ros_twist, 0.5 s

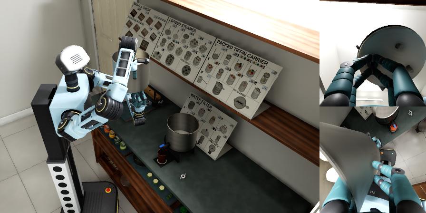R 364 -9 613, 1 29 -96, 0 -96 -29, 0, tips 19 -7 130, 19 6 130, -19 7 130, -19 -6 130. L 402 52 474, 0 0 100, -55 83 1, 0, tips 19 7 130, 19 -7 130, -19 -8 130, -19 6 131. Base. Camera 398 -1142 1317, 9 78 -62, 100 -7 5

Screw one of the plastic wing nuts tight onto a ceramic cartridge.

right_twist: {linear: {x: 0.000, y: 0.000, z: 0.000}, angular: {x: 0.00, y: 0.00, z: 0.00}}
right_gripper: {position: 0.000}
right_thumb: {thumb_x: 0.000, thumb_y: 0.000, thumb_z: 0.000}
right_index: {index_x: 0.000, index_y: 0.000, index_z: 0.000}
right_middle: {middle_x: 0.000, middle_y: 0.000, middle_z: 0.000}
right_ring: {ring_x: 0.000, ring_y: 0.000, ring_z: 0.000}
left_twist: {linear: {x: 0.001, y: 0.001, z: 0.022}, angular: {x: 0.00, y: 0.00, z: 0.23}}
left_gripper: {position: 0.000}
left_thumb: {thumb_x: 0.000, thumb_y: 0.000, thumb_z: 0.000}
left_index: {index_x: 0.000, index_y: 0.000, index_z: 0.000}
left_middle: {middle_x: 0.000, middle_y: 0.000, middle_z: 0.000}
left_ring: {ring_x: 0.000, ring_y: 0.000, ring_z: 0.000}
cmd_vel: {linear: {x: 0.000, y: 0.000}, angular: {z: 0.000}}
